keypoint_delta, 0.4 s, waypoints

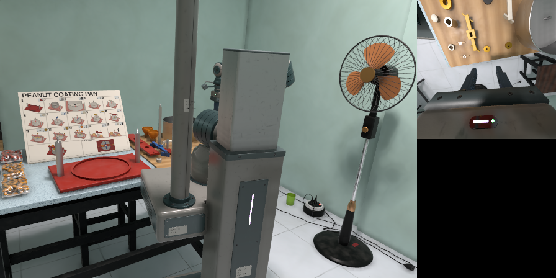R 71 319 1444, -1 100 -1, -48 1 88, 44. Base. Camera 489, 2 29 96, 100 -7 0

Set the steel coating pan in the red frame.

R420514567513501532491500474 B500500500
